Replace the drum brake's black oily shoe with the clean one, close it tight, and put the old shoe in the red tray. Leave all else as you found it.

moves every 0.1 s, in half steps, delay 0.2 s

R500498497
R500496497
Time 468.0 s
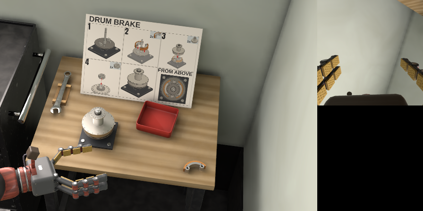C549 R475782442594507533466527590132e388695359

hold
Re496506492
Re495510488
Re494514482
Re494514482
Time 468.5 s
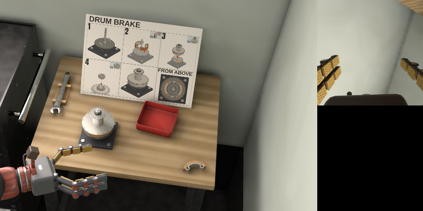C549 R475782442594507533466527590132e388696358

Re496514483
Re496512486
R500496497e496508489
Re498504493
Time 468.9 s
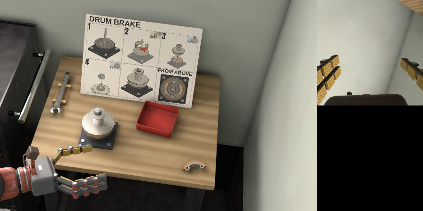C549 R475782442594507533466527590132e387698355

Re496510489
Re494516485
hold
hold
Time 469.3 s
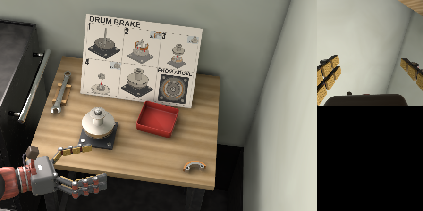C549 R475782442594507533466527590132e386700353

hold
hold
hold
hold
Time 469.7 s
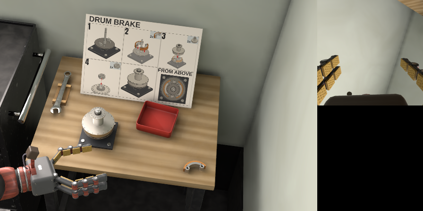C549 R475782442594507533466527590132e386701352

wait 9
R499498504496498499500
R497500513490494499500
R495500522483488499500
R490502531475484495500
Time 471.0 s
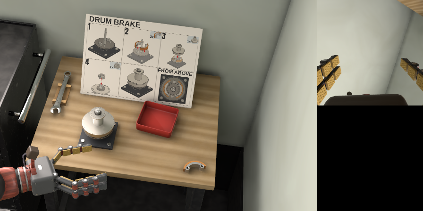C549 R475782443594508534466529589132e386701352

R485506540467480493500e501492506
R482508547461474491500e499494502
R476508553456470490500
R473512558451466487500
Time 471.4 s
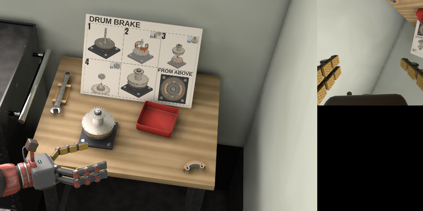C549 R473783450590512542457546578132e386699353

R467516561444460482500e501486508
R461520559441456477500
R457522555438452474500
R452528551436448473500
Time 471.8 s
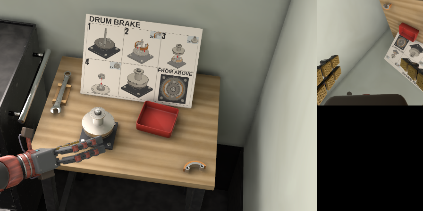C549 R467787463579522557448574543132e387696356

R452530546435444469500e501488508
R449534536436442465500
R450534526437438463500
R452536517437436463500
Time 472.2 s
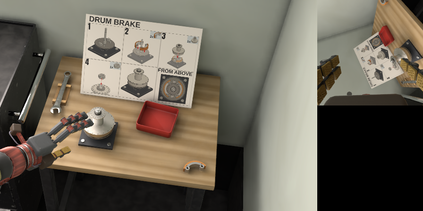C549 R456794476559540570466591476132e388691360

R457534508441436461500e503488513
R462534499445438462500
R466532490447438464500
R474528484450438466500
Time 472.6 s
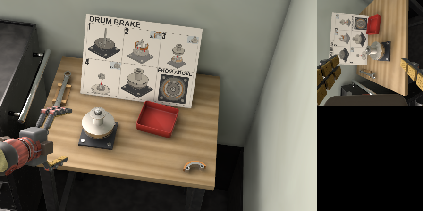C549 R447802480542557570507576435132e389688363

R481524479453442469500
R486522473457448470500
R489518475462452474500
R494514476467456477500
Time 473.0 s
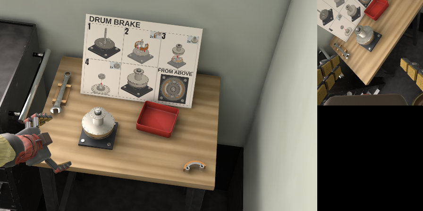C549 R441809476528575560560535428132e390685366

R496510476473462483500
R499508476477470486500
R502506478482476490500
R504502485488484493500
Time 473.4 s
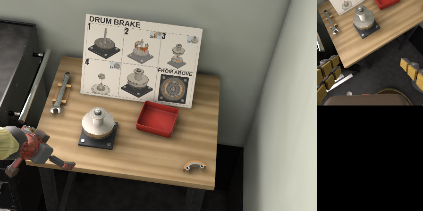C549 R440813472524583550583510444132e391684368

R504500493493492496500
R501498496
R501498496500500500500
hold
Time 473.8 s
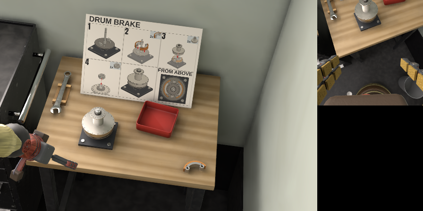C549 R440814469522587545590500456132e392683369

hold
R501496498
hold
R503494497
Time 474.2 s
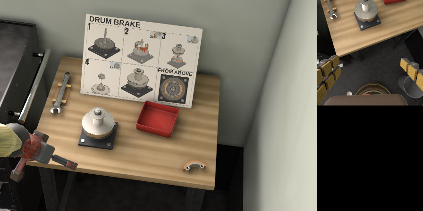C549 R440814469522587545590500456132e392683369

R501494496
hold
hold
hold
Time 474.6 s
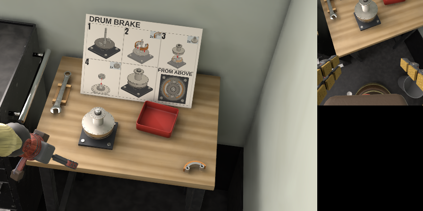C549 R440813469522587545590500456132e391683368

R501496498
Re500502500
R501496496e498506496
R501496496e496512492
Re495516488
Re495518488
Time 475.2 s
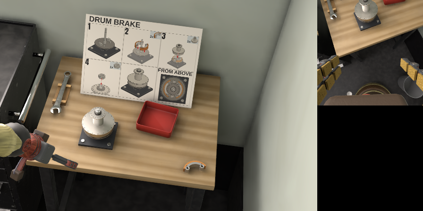C549 R440813469522587545590500456132e391684367

Re495518488
R500496497e496516489
Re496514492
Re496512492
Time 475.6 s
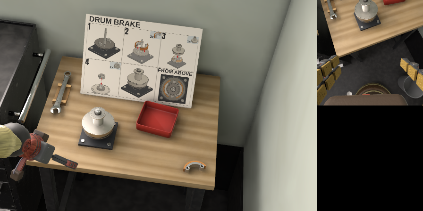C549 R440813469522587545590500456132e389688364

Re498512493
Re498512493
Re498512493
Re497512495
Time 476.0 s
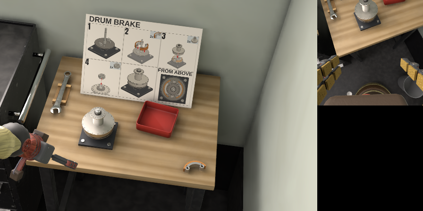C549 R440813469522587545590500456132e389690363

Re498510496
Re498508496
Re498508496
Re498508496
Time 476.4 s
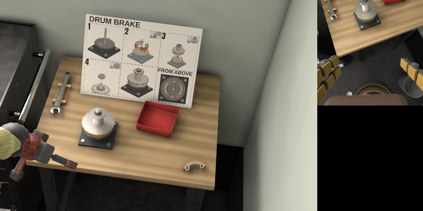C549 R440813469522587545590500456132e388693361

Re498508496
Re498508496
Re500508497
Re500506497
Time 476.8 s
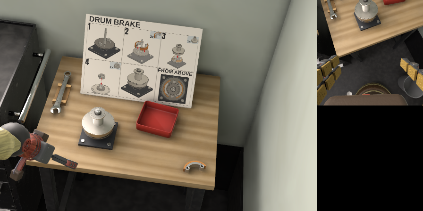C549 R440813469522587545590500456132e387695359

Re500504497
Re498504499
Re498504499
Re498504499
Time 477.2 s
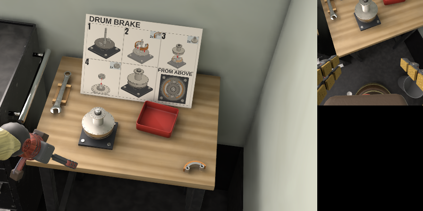C549 R440813469522587545590500456132e387696359

Re500504500
Re500504500
Re500504500
Re500504500
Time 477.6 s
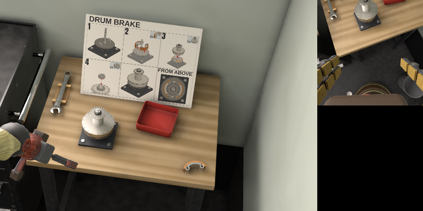C549 R440813469522587545590500456132e387697358

Re497514495
Re495524488
R501496496e493528486
Re495524488
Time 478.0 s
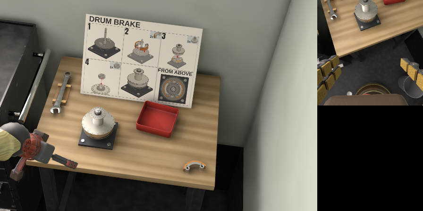C549 R440814469522587545590500456132e386700357

Re495522491
Re496522492
Re496522492
Re498520493
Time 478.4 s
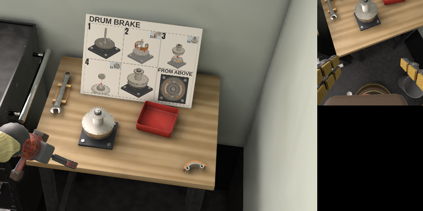C549 R440813469522587545590500456132e385704354

Re497518495
Re497516495
Re497516495
Re497516495
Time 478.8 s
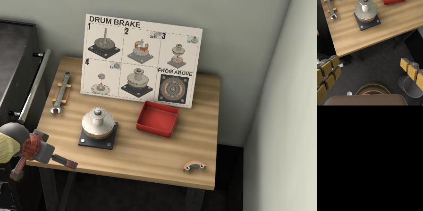C549 R440813469522587545590500456132e384710352

hold
hold
hold
hold
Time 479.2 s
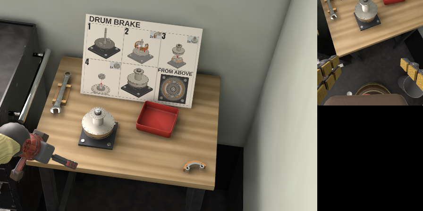C549 R440813469522587545590500456132e383712351

hold
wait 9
B503500500
B510500500
B521500500
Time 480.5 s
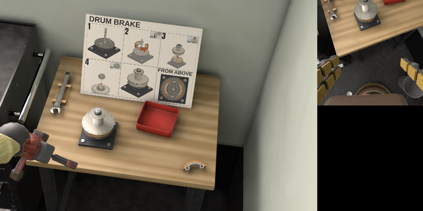C549 R440813469522587545590500456132e384712352

B531500499
B538500499
B542500499
B544500500
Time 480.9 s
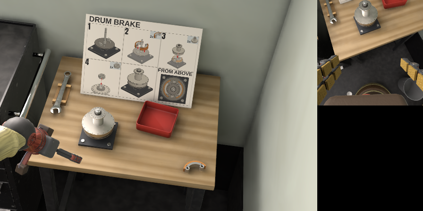C549 R445813478522586545590500456132e390712363

B542500500
B537500499
B528500499
B518500500
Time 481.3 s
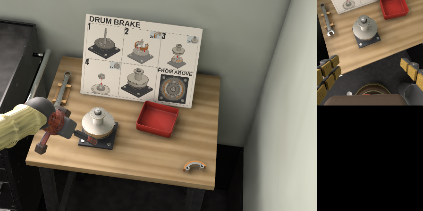C549 R455813494522587545590500455132e398712378

hold
hold
hold
hold
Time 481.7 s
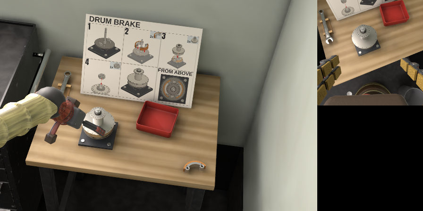C549 R458813499522587545590500455132e400712381

hold
hold
hold
R500496497502502501494
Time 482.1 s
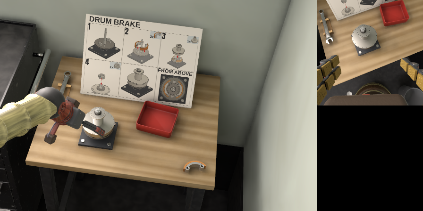C549 R458813499522587545590500455132e401712382

R503498505502516510500
R507502514502534520483
R508504522501552530500
R508502528502566538471
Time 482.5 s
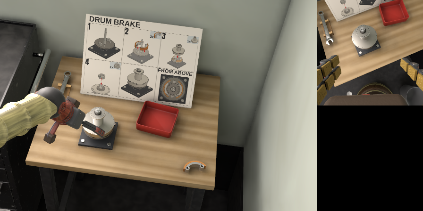C549 R458813500522587544585505448132e402711385

R511502530501574540500
R511504530502578538467
R510504532501580537500
R508502530500582534472
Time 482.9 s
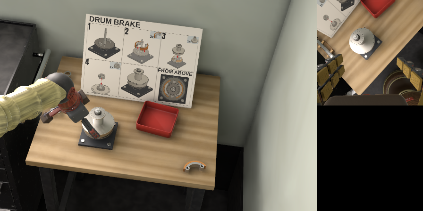C549 R460815507517592534545523414111e409709398

R510502532497584531500
R510504532496584530478
R510504532495584527500
R510502532495584525481
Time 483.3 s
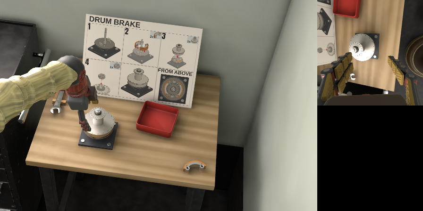C549 R462816513512596525487526404080e413709408

R510502532495586522500
R511504530492588519480
R511502530492588516500
R510504532491586514482
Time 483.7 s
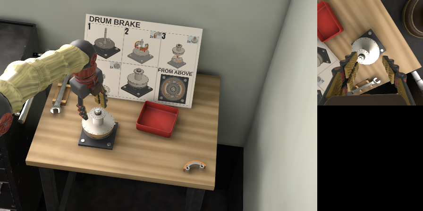C549 R464817521507599514428514432055e420710422

R510506529491580511500
R508512525491570508494
R506518515493550505500
R504522508496528502500
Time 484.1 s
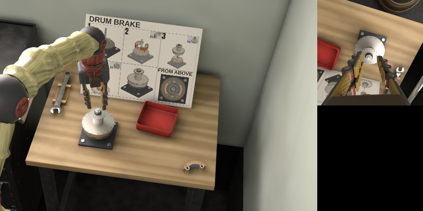C549 R467819529501600502400501495031e427714438

R502514501499512502500
hold
hold
R501496496
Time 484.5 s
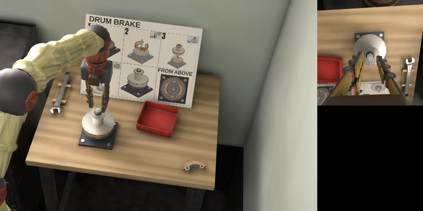C549 R467823531499600499401499514031e428716441

hold
hold
R500510497501498498495
R500524497
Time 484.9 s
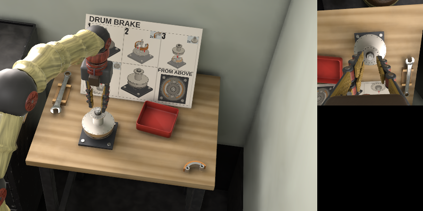C549 R467823531499600499401499514031e428716441

R500528497
R501522496
R501512496502498501500
hold
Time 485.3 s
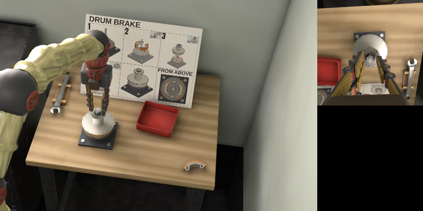C549 R467829531500600499401500513025e429717443

hold
R500496497500500500487
hold
hold
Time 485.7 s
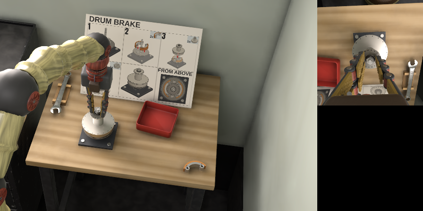C549 R467829530499600500401499512022e429717442

hold
R500496497500500500493
R500496497500500500493
hold
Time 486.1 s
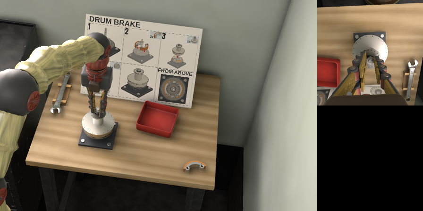C549 R467829530500600499401500512017e429717443

hold
R501496498500454500504
R501496498500406500500
R500496497502386501500
R500496497502386501500
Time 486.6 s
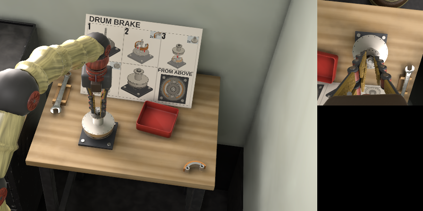C549 R467829530500600499401500489017e429717443

R500496497500386500500
R500496497500386500500
R500496497502386501500
R500496497502386501500
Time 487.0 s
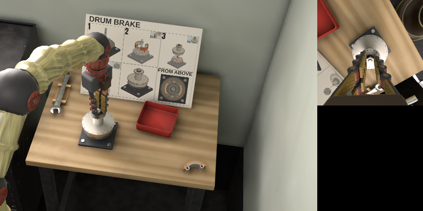C549 R467829531500600499453499412017e429717443

R500496497500386500500
R500496497500386500500
R500496497500388500500
R500496497500388500500
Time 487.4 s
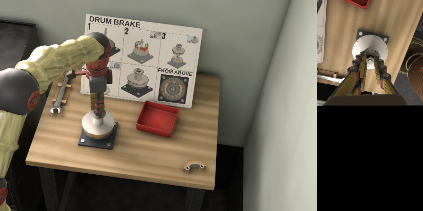C549 R467829531500600499526500403017e429717443

R500496497500386500500
R500496497500386500500
R500496497500386500500
R500496497500386500500
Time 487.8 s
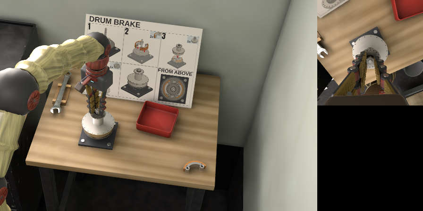C549 R467829531500600499594500465017e429717443

R501496496500386500500
R501496496500386500500
R501496496500386500500
R501496496500386500500
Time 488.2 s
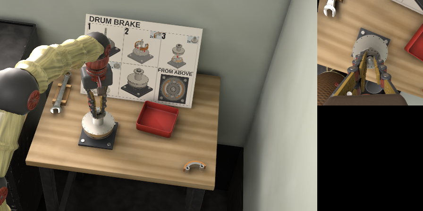C549 R467829531500600499592501539017e429717443

R501496496500386500500
R501496496500386500500
R500496497501386498500
R500496497501386498500
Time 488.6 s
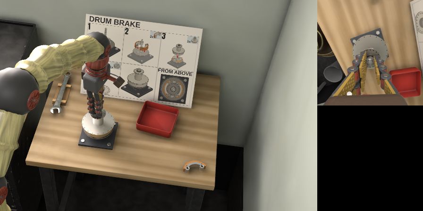C549 R467829531499600499521501598017e429717443

R501496498500386500500
R501496498500394500510
R501496498502434501508
R501496498502476501500
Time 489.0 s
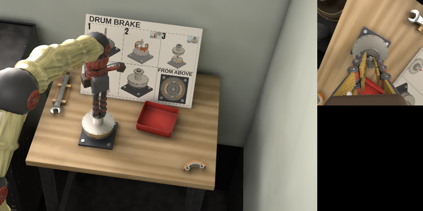C549 R467829531500600499441501581017e429717443

hold
hold
hold
R501498496500508500500
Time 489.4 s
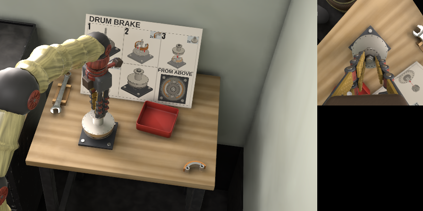C549 R467829531499600500433500574025e429717443

R501498496500548500500
R500498497500592500500
R500496497500612500500
R500496497500616500500
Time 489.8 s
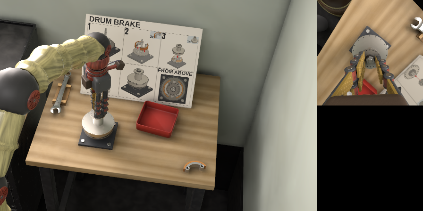C549 R467829531499600500453500588025e429717443

R503496497500618500500
R503496497500616500500
R500498497500616500500
R500498497500616500500
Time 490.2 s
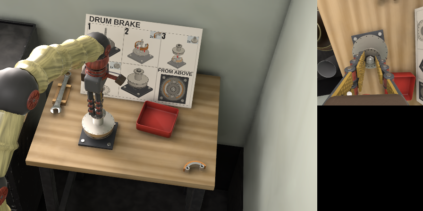C549 R467829531500600500547500588025e429716443

R500496497499616502500
R500496497500616503500
R501498498500616500500
R501496496500616500500
